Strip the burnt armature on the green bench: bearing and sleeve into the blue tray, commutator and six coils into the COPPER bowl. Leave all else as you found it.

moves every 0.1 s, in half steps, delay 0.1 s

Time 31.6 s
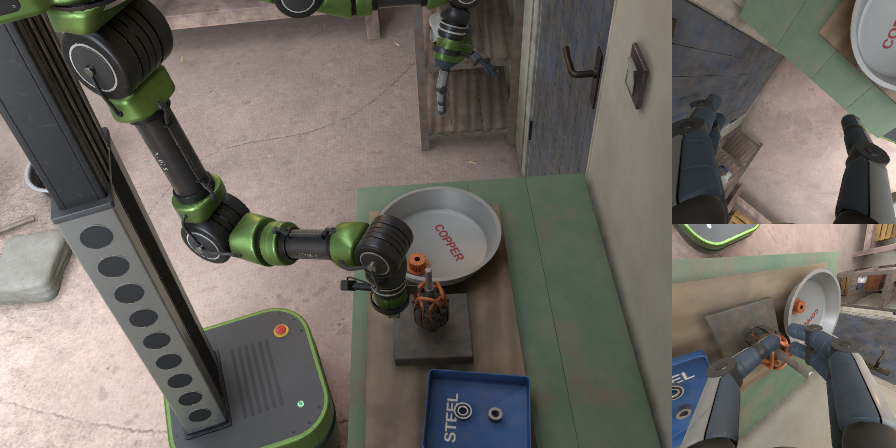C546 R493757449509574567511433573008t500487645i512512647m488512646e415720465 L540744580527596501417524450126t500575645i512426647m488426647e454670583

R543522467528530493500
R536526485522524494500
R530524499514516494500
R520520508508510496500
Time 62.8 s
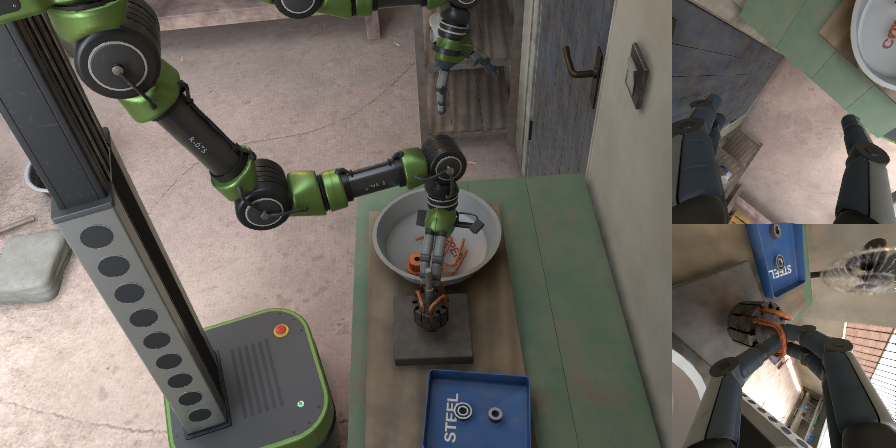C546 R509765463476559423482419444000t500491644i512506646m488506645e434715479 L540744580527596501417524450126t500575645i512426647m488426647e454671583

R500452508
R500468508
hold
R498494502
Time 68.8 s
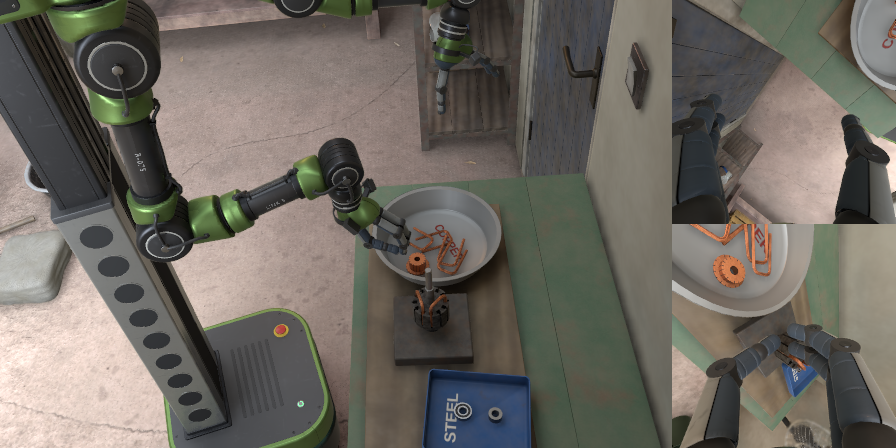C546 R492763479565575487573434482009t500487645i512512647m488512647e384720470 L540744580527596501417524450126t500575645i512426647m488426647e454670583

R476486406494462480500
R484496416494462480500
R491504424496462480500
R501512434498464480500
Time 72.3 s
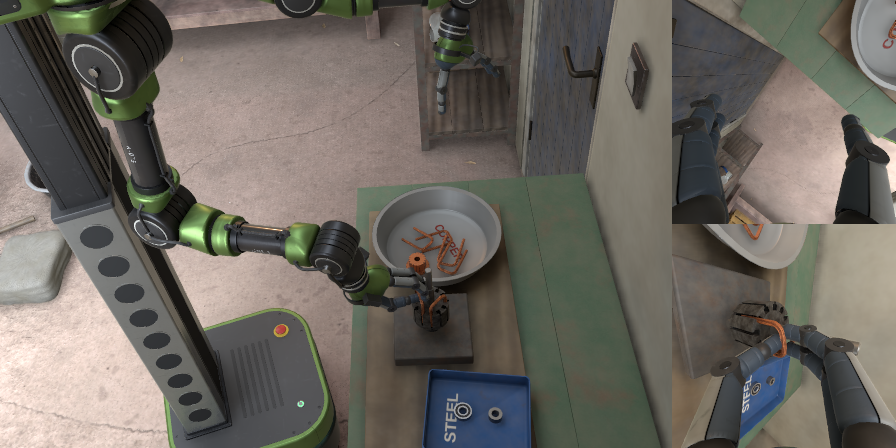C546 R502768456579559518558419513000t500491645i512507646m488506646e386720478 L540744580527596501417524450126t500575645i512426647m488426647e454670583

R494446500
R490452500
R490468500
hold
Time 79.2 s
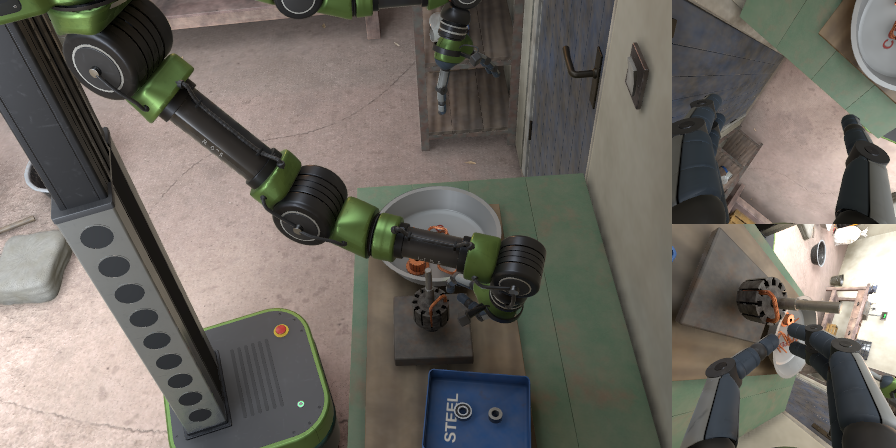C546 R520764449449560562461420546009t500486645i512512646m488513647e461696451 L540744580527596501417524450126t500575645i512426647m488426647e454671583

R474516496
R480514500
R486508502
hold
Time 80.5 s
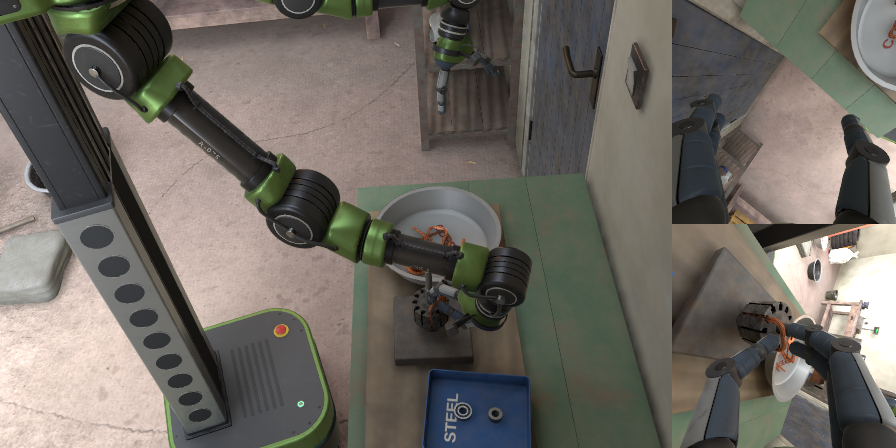C546 R512770452445559559460419543009t500486645i512512646m488513647e456701454 L540744580527596501417524450126t500575645i512426647m488426647e454671583

R492502506t500504500i500496500m500496500
R494502506i500495500m500495500
Rt500504500
Rt500499500i500495500m500501500
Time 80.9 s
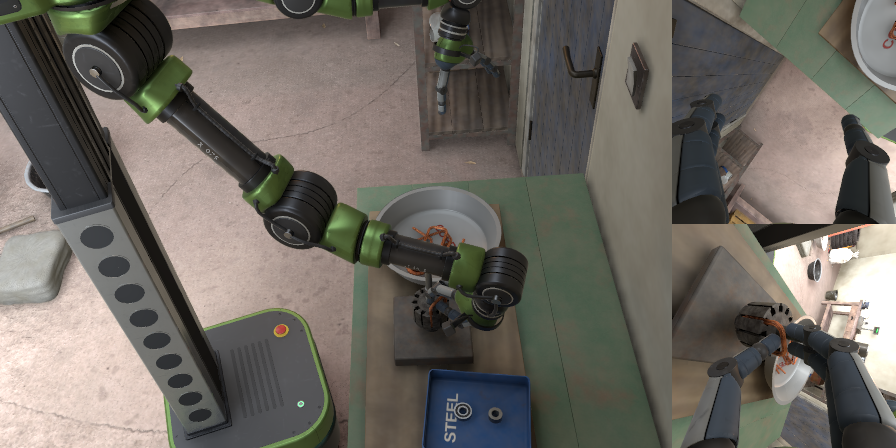C546 R511771453445559559460419543004t500489645i512509647m488510647e455702454 L540744580527596501417524450126t500575645i512426647m488426647e454671583

Rt500504499i500497499m500497499
Rt500512494i500491496m500491496
Rt500520489i500486492m500485493
Rt500521489i500484492m500484493
Rt500514493i500489495m500488495
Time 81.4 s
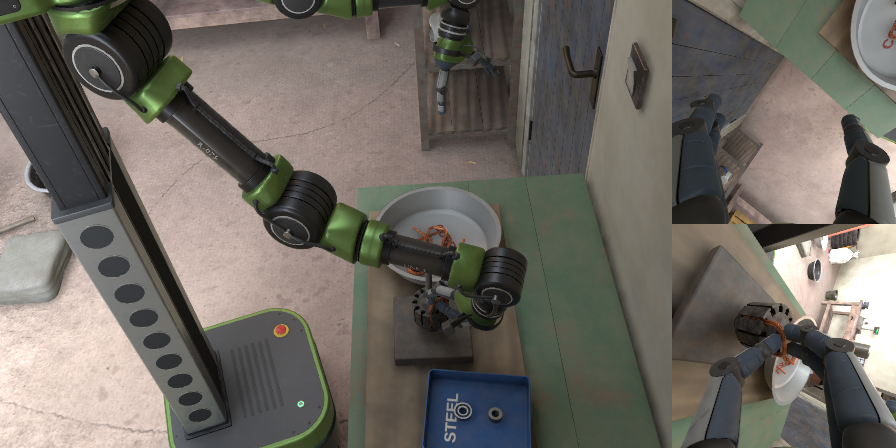C546 R511771453445559559460419543000t500491644i512508646m488508646e455702454 L540744580527596501417524450126t500575645i512426647m488426647e454671583

Rt500513494m500489495
R496496502
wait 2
R496490504
R496482504
R496474504t500515493m500489495
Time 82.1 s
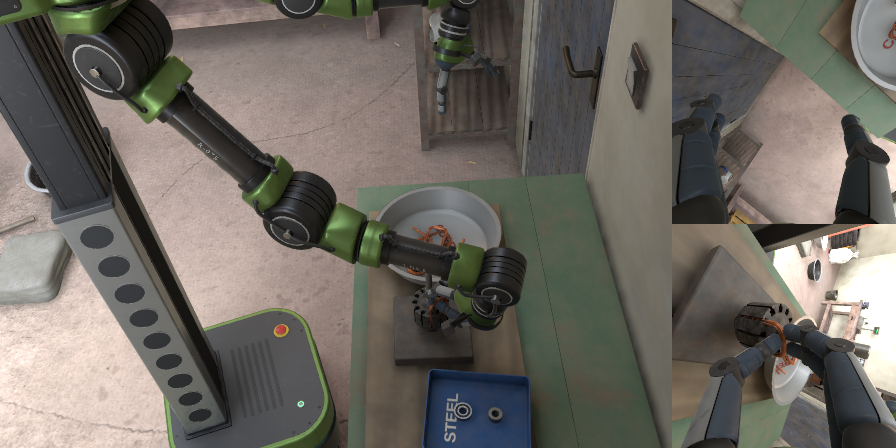C546 R511771453445559559460419543001t500489645i512506646m488507645e454702455 L540744580527596501417524450126t500575645i512426647m488426647e454671583

R496466502t500519491i500489495m500489495
R496454502t500517492i500490495m500490496
R496450502t500514493i500490495m500491496
R500446498m500490496
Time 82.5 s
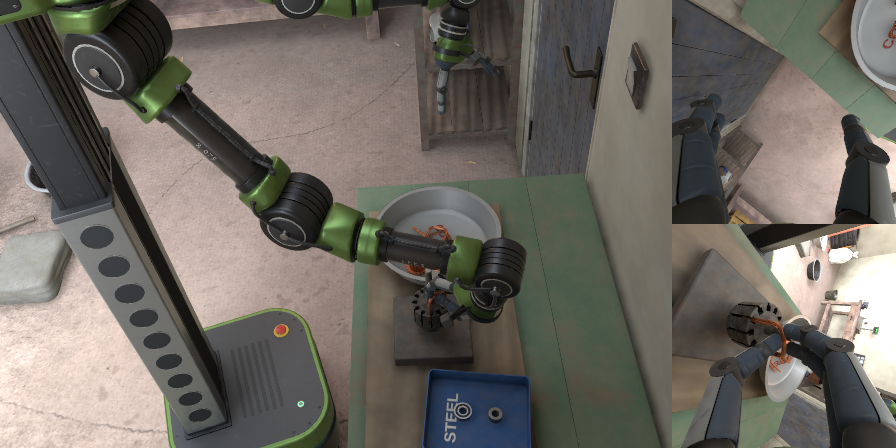C546 R511764453445559559460419544000t500490644i512508646m488508646e453704455 L540744580527596501417524450126t500575645i512426647m488426647e454671583

R504452494
R504466494
hold
hold
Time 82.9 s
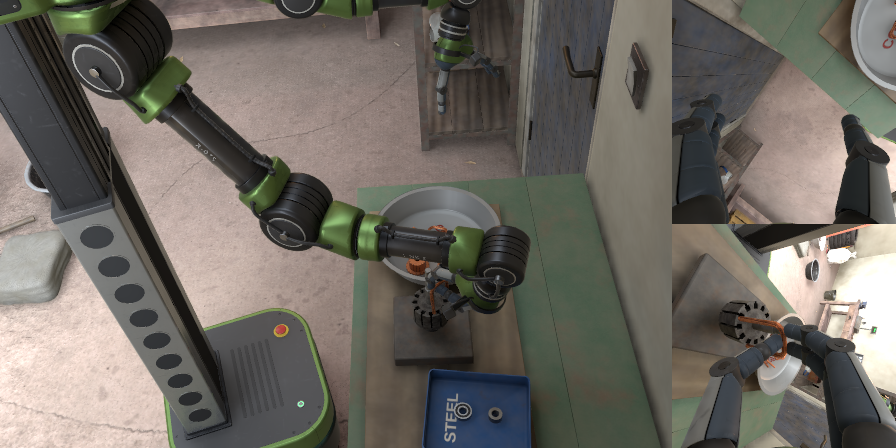C546 R512758452445559559460419543000t500491644i512508646m488508646e453703455 L540744580527596501417524450126t500575645i512426647m488426647e454671583

hold
hold
R518486508496500496500t500511496i500490496m500490496
R538474521490500490500t500509496i500491496m500491496
R551474555480500484500t500508497i500492497m500492497
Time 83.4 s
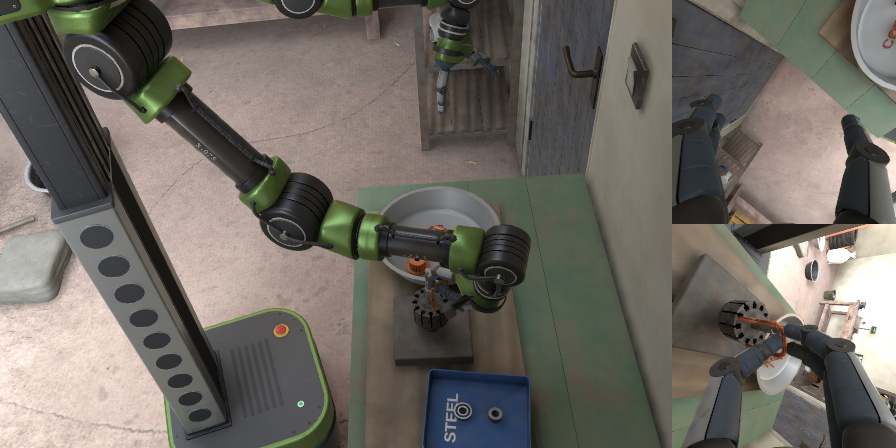C546 R514757453445560558459420544001t500490644i512508646m488508646e455702455 L540744580527596501417524450126t500575645i512426647m488426647e454671583

R550488587474500480500t500508497i500493497m500493497
R538506613474500478500
R526518623478500480500t500507497m500494497
R516528626480500482500i500494497
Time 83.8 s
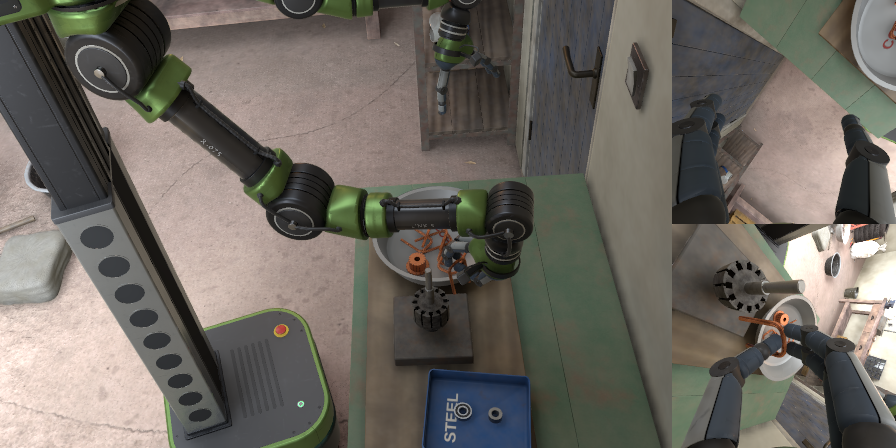C546 R522756468453574549450433555001t500490645i512508646m488508646e453705465 L540744580527596501417524450126t500575645i512426647m488426647e454671583

R510536624482500484500
R504542622484500484500m500494498
R500546620486500484500
R498548620486500484500t500506498
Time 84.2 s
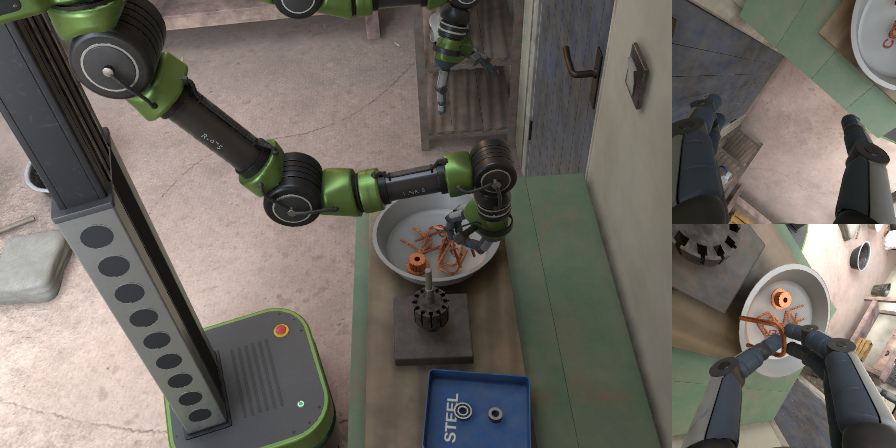C546 R525763489461583540444444561001t500490645i512508646m488509646e449708476 L540744580527596501417524450126t500575645i512426647m488426647e454671583

R498552618484500484500
R496556616484500484500
R496560612486500484500
R494564596488500488500
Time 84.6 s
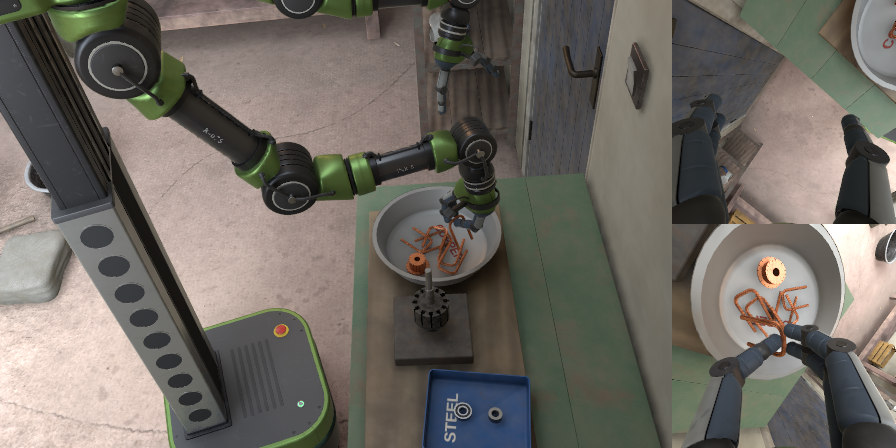C546 R525773510469590531439456566002t500490645i512508646m488508646e446709485 L540744580527596501417524450126t500575645i512426647m488426647e454671583

R491566576492500490500t500507497
R485562554t500509496i500493497m500493497
R479556536t500510496i500492497m500492497
R478548526
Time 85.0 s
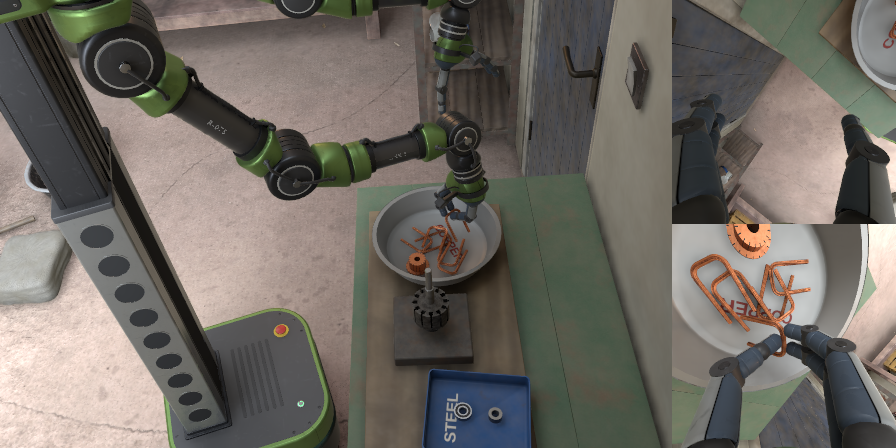C546 R523785523474593527437462568001t500490645i512508646m488508646e447707490 L540744580527596501417524450126t500575645i512426647m488426647e454671583

R478544522t500506498i500494498m500494498
R480542520
R480538518
R482534516m500494497
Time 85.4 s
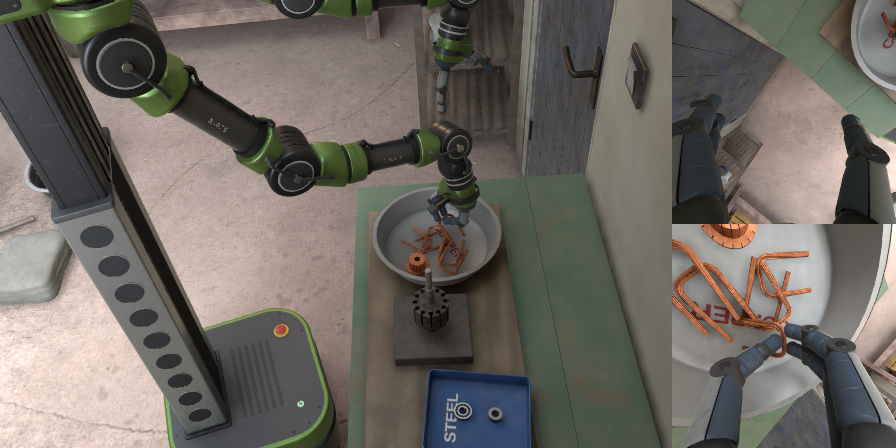C546 R520793527474593527437463568001t500490645i512509646m488509647e447707492 L540744580527596501417524450126t500575645i512426647m488426647e454671583

R484526514t500504499i500495498m500495498
R490516508t500501499i500498499m500498499
Rt500499500i500501500m500501500
Rt500497501i500502500m500502500
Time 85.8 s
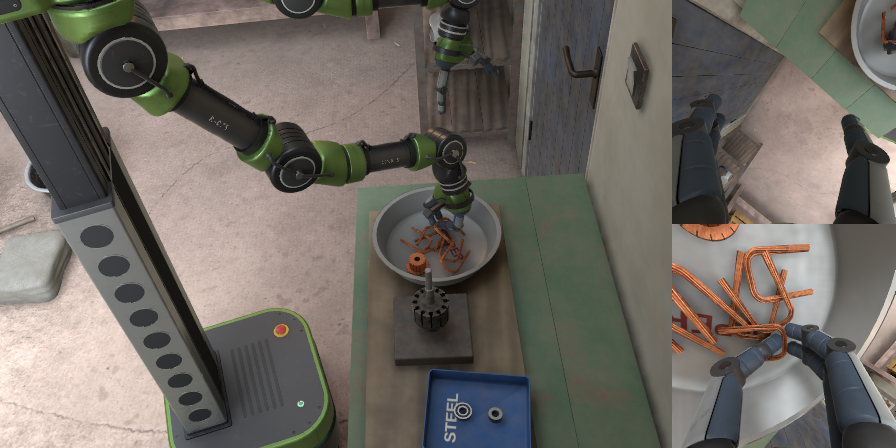C546 R518798529474593527437463568002t500490644i512510647m488510647e447706493 L540744580527596501417524450126t500575645i512426647m488426647e454671583

Rt500496501i500503500m500503500
Rt500495500i500504499m500504499
Rt500492500i500509500m500509500
Rt500491500m500508500
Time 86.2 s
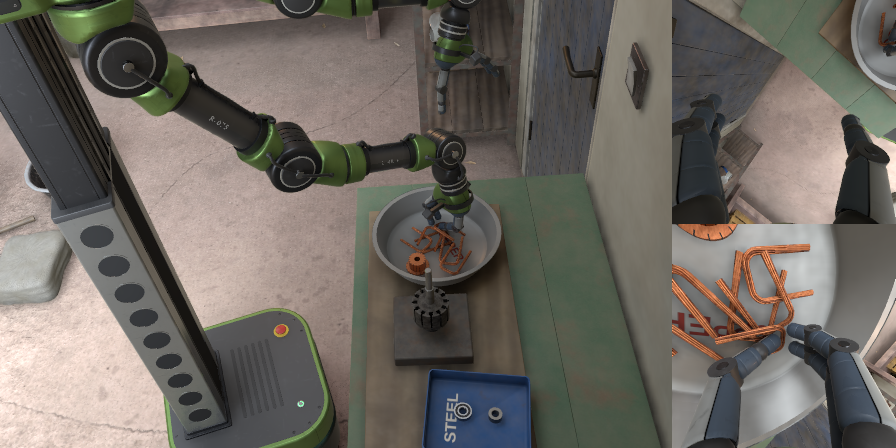C546 R518798529474593527437463568009t500487645i512513646m488513647e447707493 L540744580527596501417524450126t500575645i512426647m488426647e454671583

Rt500491501
Rt500491501
Rt500492502
Rt500492502
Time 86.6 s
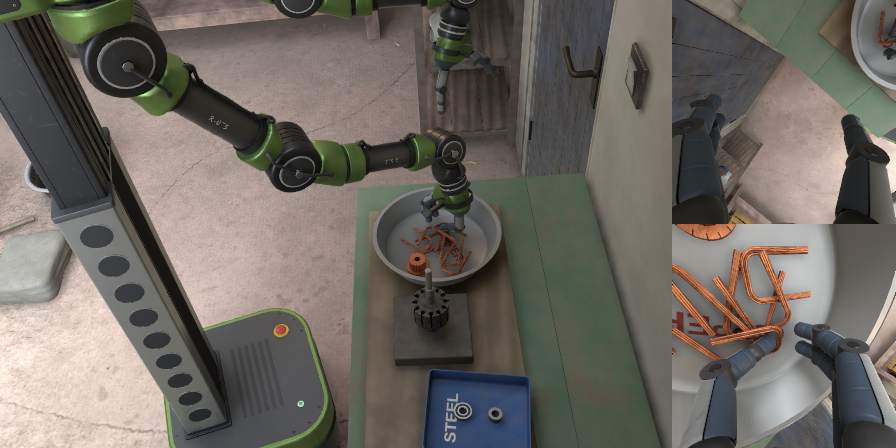C546 R518797529474593527437463568022t500481644i512520647m488520647e447706493 L540744580527596501417524450126t500575645i512426647m488426647e454671583

Rt500492502
Rt500492502
Rt500491502
hold
R498498496t500491503
R504482488
R510460480t500487502i500505499m500504499
R508434476t500480500i500513500m500513500
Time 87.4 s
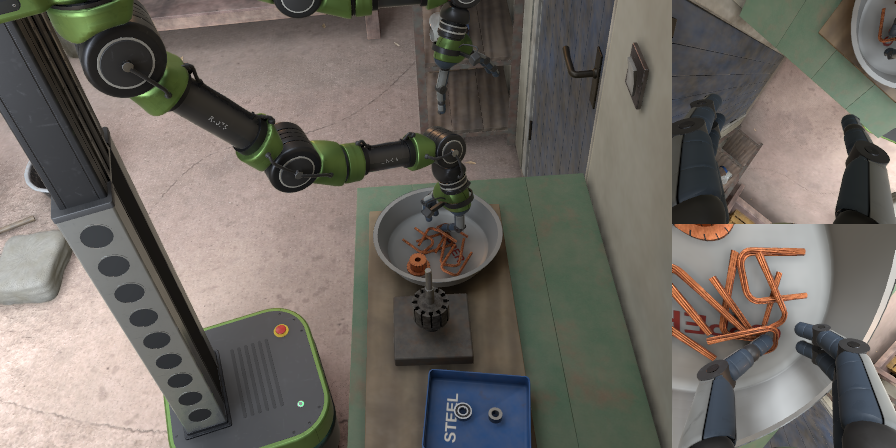C546 R518796528474593527437463568029t500474647i512520647m488520647e446707492 L540744580527596501417524450126t500575645i512426647m488426647e454671583

R498416476t500486499i500515500m500515500
R482410480t500495499
R472410481t500502499
R464416485
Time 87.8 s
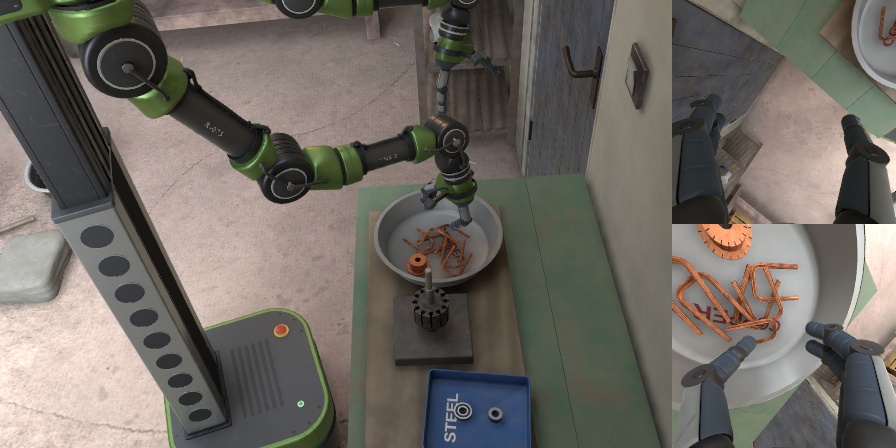C546 R518782524475593528437463568057t500460646i512534647m488534647e440711488 L540744580527596501417524450126t500575645i512426647m488426647e454671583

R462426487t500502500
R466442489
R474458494t500501500
R482476496
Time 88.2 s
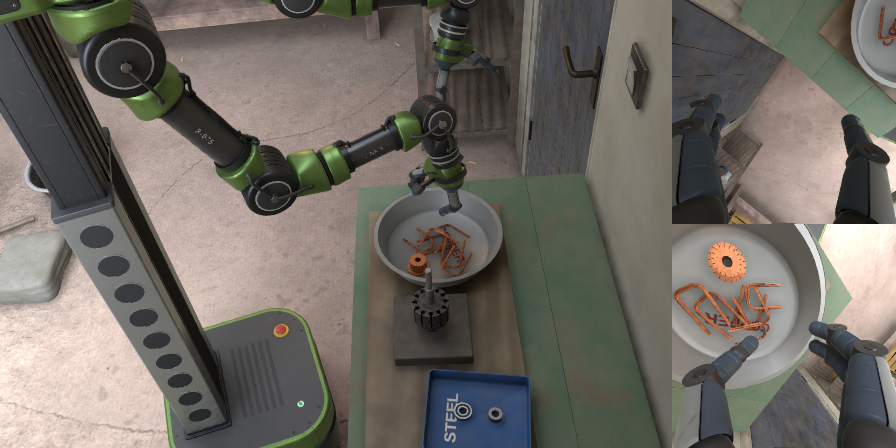C546 R512769522475593527437463568056t500463646i512535647m488535647e434714486 L540744580527596501417524450126t500575645i512426647m488426647e454671583

hold
hold
hold
hold
hold
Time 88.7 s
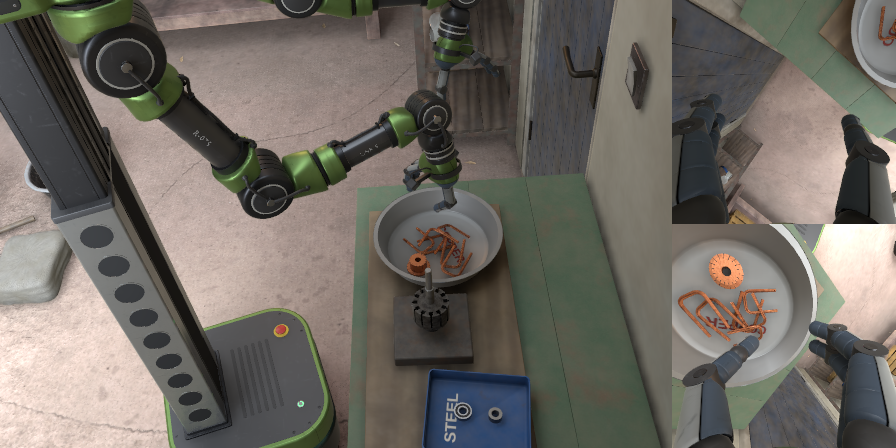C546 R511768522474593527437462568055t500463646i512535647m488535647e433715486 L540744580527596501417524450126t500575645i512426647m488426647e454671583

hold
R500500498
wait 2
R498500500
hold
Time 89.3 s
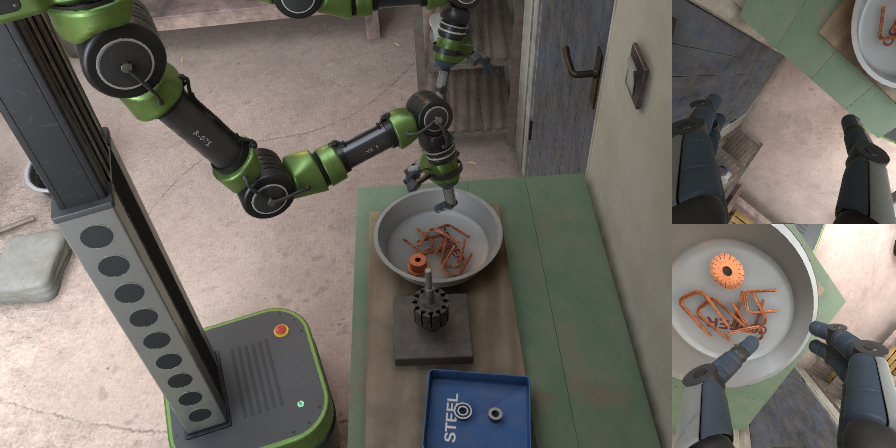C546 R511768521474593527437462568055t500463646i512535647m488535647e434714486 L540744580527596501417524450126t500575645i512426647m488426647e454671583

hold
hold
hold
hold
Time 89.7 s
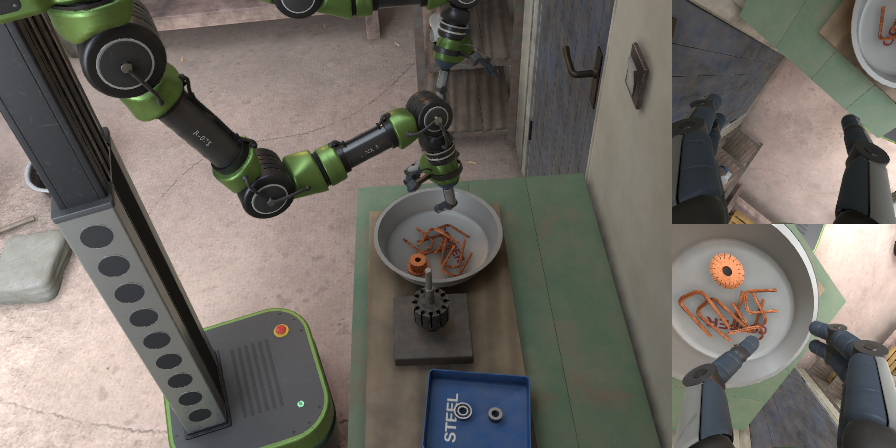C546 R511768521474593527437462568055t500463646i512535647m488535647e434714486 L540744580527596501417524450126t500575645i512426647m488426647e454671583

hold
hold
hold
hold
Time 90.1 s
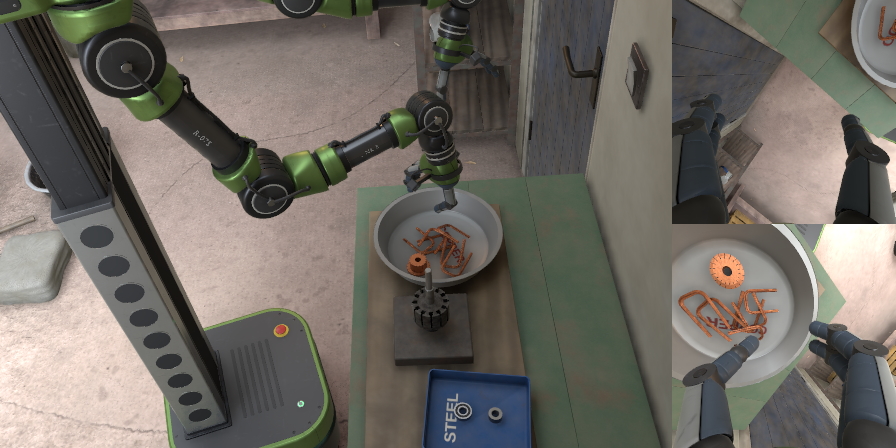C546 R511768521474593527437462568055t500463646i512535647m488535647e434714486 L540744580527596501417524450126t500575645i512426647m488426647e454671583

done
